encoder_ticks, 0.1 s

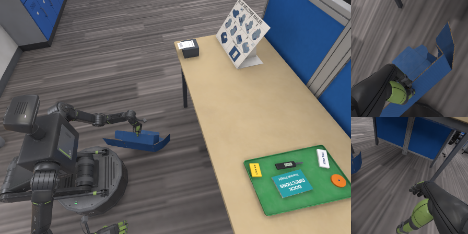R joints -30 39 52 118 79 -82 -4, 293 -436 511, -1 34 -94, 100 1 0, 92, tips 14 -6 124, 21 100 125, 4 100 125, -13 101 121, -28 100 105. L joints 21 17 -17 95 22 -110 82, 438 193 376, -26 -52 -81, -37 -73 58, 0, tips 16 -39 123, 21 -51 126, 4 -49 125, -12 -47 122, -28 -49 109. Torso joints 28. Base. Camera 668 -639 1664, 6 58 -81, 98 -20 -7
1705,2497,2636,3395,2951,1116,1999,92,14,-6,124,21,100,125,4,100,125,-13,101,121,-28,100,105,2291,2247,1857,3133,2298,794,2976,0,16,-39,123,21,-51,126,4,-49,125,-12,-47,122,-28,-49,109,28,0,0,2048

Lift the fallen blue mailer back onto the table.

1704,2496,2635,3396,2950,1116,1998,91,14,-6,124,21,100,125,4,100,125,-12,101,121,-28,100,105,2291,2247,1856,3133,2298,795,2977,0,17,-74,104,18,-25,112,4,-41,121,-12,-40,118,-28,-49,109,32,0,0,2048
